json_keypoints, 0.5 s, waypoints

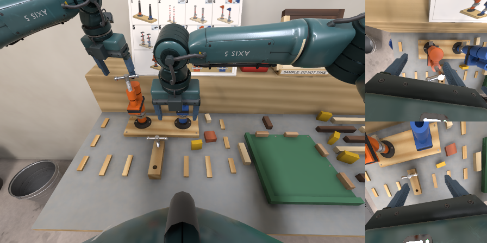R 447 15 201, 21 -1 -98, -2 -100 0, 91. L 594 213 263, 20 -5 -98, -24 -97 0, 90. Base. Head 0 44. Camera 112 0 500, 72 0 -69, 0 -100 0
{"right": {"points": [422.1, 16.5, 318.7, 448.2, 70.7, 201.0, 446.1, -39.8, 201.6]}, "left": {"points": [570.6, 219.5, 380.4, 580.8, 159.7, 263.2, 607.3, 266.5, 262.7]}, "base": [0.0, 0.0, 0.000], "head": [-0.001, 0.767]}

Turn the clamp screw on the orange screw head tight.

{"right": {"points": [422.0, 16.0, 318.9, 448.3, 70.6, 201.4, 445.7, -39.9, 201.6]}, "left": {"points": [524.0, 248.3, 378.5, 534.6, 187.8, 261.5, 561.1, 295.3, 260.7]}, "base": [0.0, 0.2, 0.000], "head": [-0.004, 0.767]}
